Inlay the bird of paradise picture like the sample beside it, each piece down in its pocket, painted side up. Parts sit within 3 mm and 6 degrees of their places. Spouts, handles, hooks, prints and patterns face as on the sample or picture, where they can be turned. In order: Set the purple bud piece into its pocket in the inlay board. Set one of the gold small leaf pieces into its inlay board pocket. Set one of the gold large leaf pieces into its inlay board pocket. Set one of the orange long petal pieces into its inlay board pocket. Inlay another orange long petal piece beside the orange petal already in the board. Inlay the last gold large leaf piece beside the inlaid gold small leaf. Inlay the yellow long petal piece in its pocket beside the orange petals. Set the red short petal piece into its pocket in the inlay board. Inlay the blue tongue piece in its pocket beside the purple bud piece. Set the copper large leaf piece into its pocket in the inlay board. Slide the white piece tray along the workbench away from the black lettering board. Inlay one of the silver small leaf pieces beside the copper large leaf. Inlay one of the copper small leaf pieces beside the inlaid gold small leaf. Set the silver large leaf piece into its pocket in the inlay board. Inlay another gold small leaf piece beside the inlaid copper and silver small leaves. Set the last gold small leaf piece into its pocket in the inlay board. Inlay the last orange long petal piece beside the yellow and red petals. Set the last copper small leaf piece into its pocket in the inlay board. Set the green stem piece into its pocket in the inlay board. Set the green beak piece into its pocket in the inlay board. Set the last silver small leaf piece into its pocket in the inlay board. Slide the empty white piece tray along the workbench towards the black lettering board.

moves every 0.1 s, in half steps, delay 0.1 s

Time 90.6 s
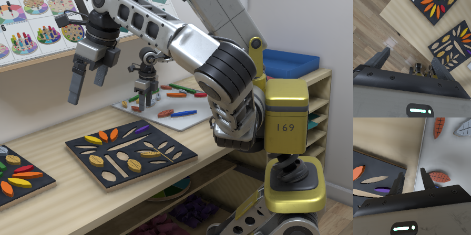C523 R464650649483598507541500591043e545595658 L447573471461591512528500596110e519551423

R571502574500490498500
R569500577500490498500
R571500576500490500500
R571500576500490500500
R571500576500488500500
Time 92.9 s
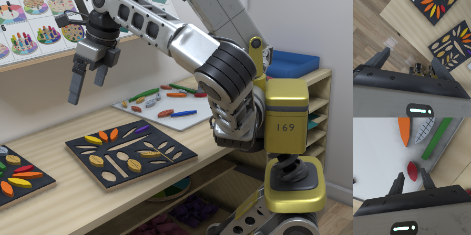C523 R519658708482598502514500599043e580606655 L447573471461591512528500596110e519551423

hold
hold
R500514500
R500526500
R500526500
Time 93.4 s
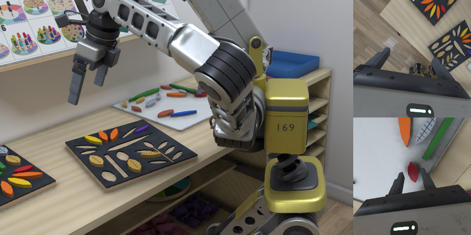C523 R519660708482598502514500599043e580606655 L447573471461591512528500596110e519551423

R502520500
R502510500
hold
hold
R500500500500500500475
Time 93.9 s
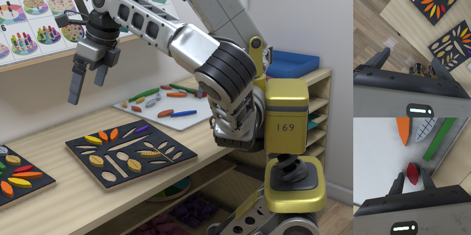C523 R520663708482598502514500599043e580606655 L447573471461591512528500596110e519551423

hold
hold
hold
R498492500
R498476500
R495466491
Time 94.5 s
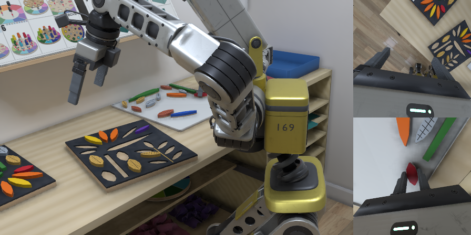C523 R519660707482598502514500599028e580606655 L447573471461591512528500596110e519551423

R487468475500498498500
R475474457500496498500
R461482438500494500500
R453488423500494500500
R446494414500492500500e496504500
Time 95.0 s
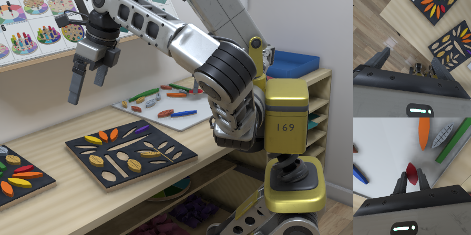C523 R510654692483599502509499600028e581606654 L447573471461591512528500596110e519551423

R441500408498492500500e490504503
R439500408498492500500
R439500410500492500500
R439500410500492502500
R439500410498492500500
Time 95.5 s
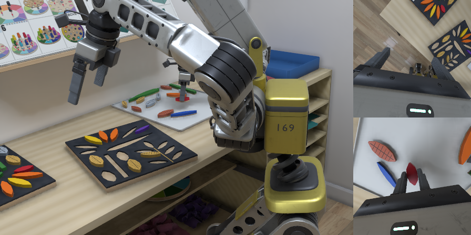C523 R493654667483598501502499600028e576605656 L447573471461591512528500596110e519552423

R438498413498492500500
R438500413500492500500
R436500413500492500500
R436500415498490500500e424476503
R434500415498490500500
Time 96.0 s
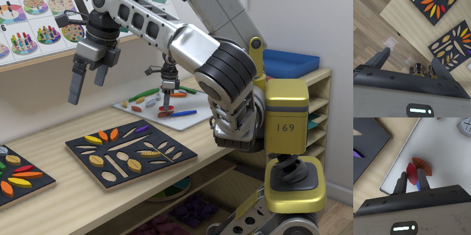C523 R478655645483599499495500600028e558600659 L447573471461591512528500596110e519551423

R434498415500492502500
R434500415500492502500
R432500417500492500500
R430500417500492500500e409480476
R428500420500492500500e406480467
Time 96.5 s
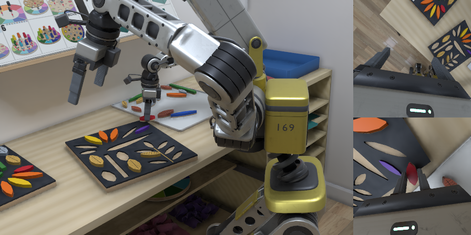C523 R459655622483599498487500599028e533594655 L447573471461591512528500596110e519551423

R428498420498492502500e409486460
R430500419498492502500e412492454
R428500420500492502500
R427500422500492500500
R427500422500492500500
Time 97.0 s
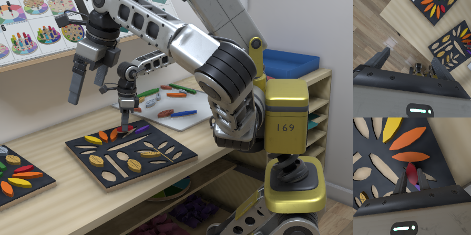C523 R440655600484599497479500598028e509592641 L447573471461591512528500596110e519552423

R425500424500492502500
R425500424500490502500
R427500428500492500500
R432502435500492500500
R444504448500494502500
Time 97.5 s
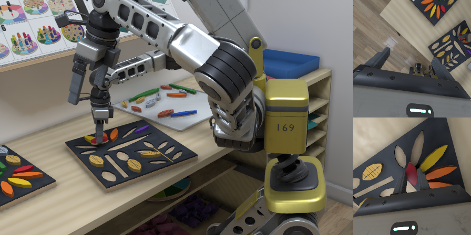C523 R418655579484599495471500596028e491594619 L447573471461591512528500596110e519551423

R460504464500496502500
R476502481
R491500493
R498500498
hold
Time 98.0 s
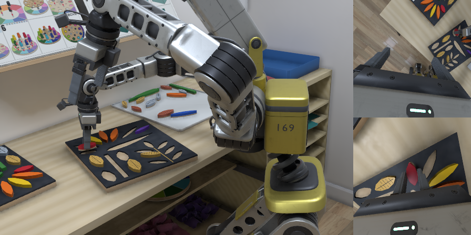C523 R414655575483599495470500595028e487596611 L447573471461591512528500596110e519552423

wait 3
R502502502
hold
R500500502
hold
hold
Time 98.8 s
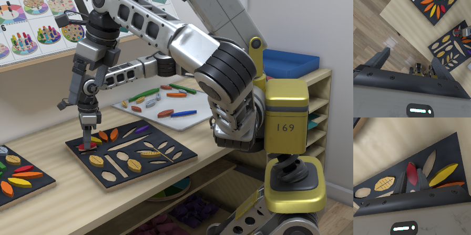C523 R414656575484599495470500595028e487596611 L447573471461591512528500596110e519552423

R500508500
R500516500
R500518500500502500500
R500514500
R500512500
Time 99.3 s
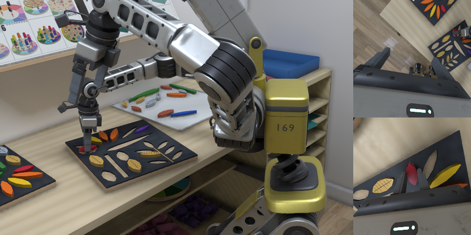C523 R414659575483599495471500596028e487598611 L447573471461591512528500596110e519552423

R500512500
hold
hold
R500504500500500500510
R500504500500500500508
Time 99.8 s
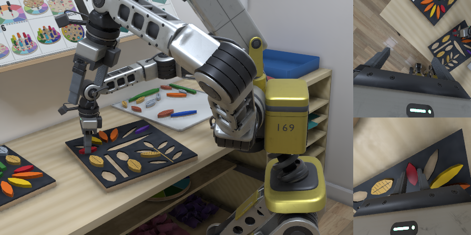C523 R414660575483598495471500596038e487598611 L447573471461591512528500596110e519552423

hold
hold
R500494500
R500482500
R511474505
R525474511
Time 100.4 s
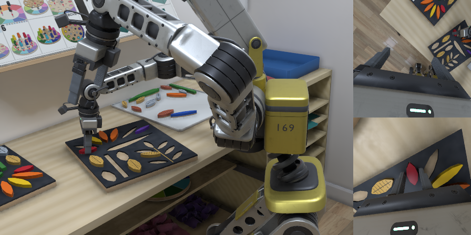C523 R415658575483598495471500596036e487597613 L447573471461591512528500596110e519552423

R546480519500500498497
R565486527500500496500e535472560
R581490537502502496500e546476571
R591496542502502496500e555486576
R594500548501502494500e561490574
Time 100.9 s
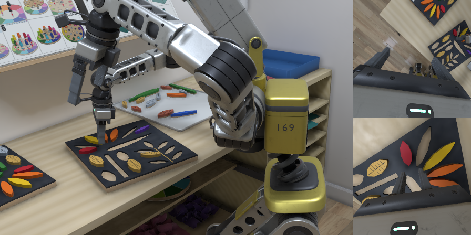C523 R431654582485599496472499596033e498591630 L447573471461591512528500596110e519551423

R593500552
R591500556501502494500
R587500560501502494500
R584502563501500494500
R582502567501500494500
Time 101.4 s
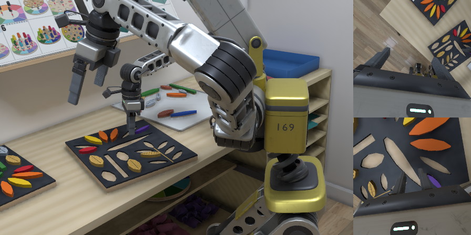C523 R458654599489599497473500596033e518591647 L447573471461591512528500596110e519551423

R579500571501502494500
R577500574501502494500
R573500574501502494500
R569500579
R566500581502502496500
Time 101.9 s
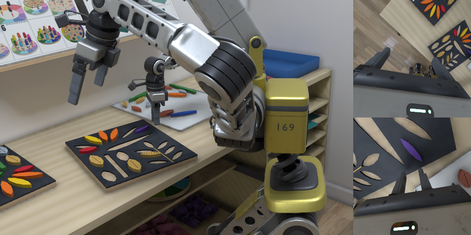C523 R476654617493600498474500597033e543595658 L447573471461591512528500596110e519551423

R562500583501502494500
R558502586501500494500
R557504590501500494500
R550508587504502496500
R543512580502502496500
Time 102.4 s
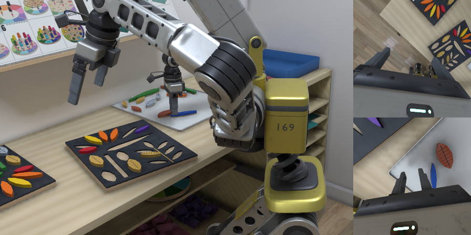C523 R494654643498600499475500597033e566601658 L447573471461591512528500596110e519551423

R534516567502502496500
R522520550
R513518529
R505508511
hold
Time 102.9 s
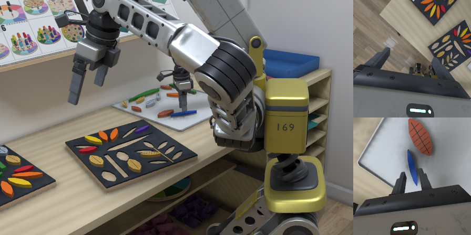C523 R500658654500600500476500597033e572603657 L447573471461591512528500596110e519551423

hold
hold
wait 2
R498500498
hold
hold
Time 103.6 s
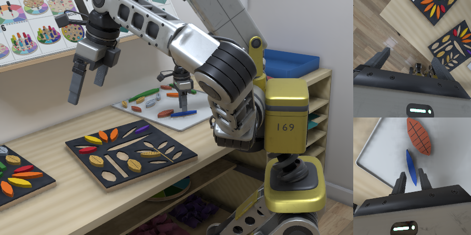C523 R499658654500600500476500597033e572603657 L447573471461591512528500596110e519551423

hold
R500514500
R500526500
R500526500
R500520500
hold
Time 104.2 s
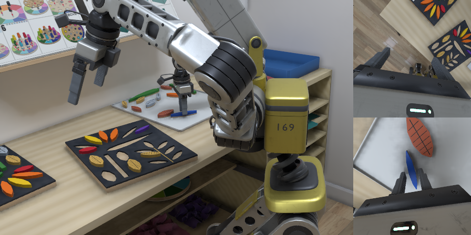C523 R499663654500600500476500597033e571603657 L447573471461591512528500596110e519551423

hold
R500500500
R500500500500500500476
hold
hold
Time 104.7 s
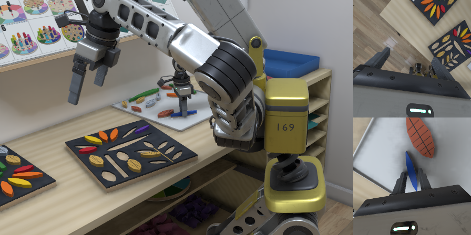C523 R499664654500600500476500597017e571603657 L447573471461591512528500596110e519551423

hold
R500492500
R500476500
R493466493500496500500
R480468484500490500500
R463474472500482498500
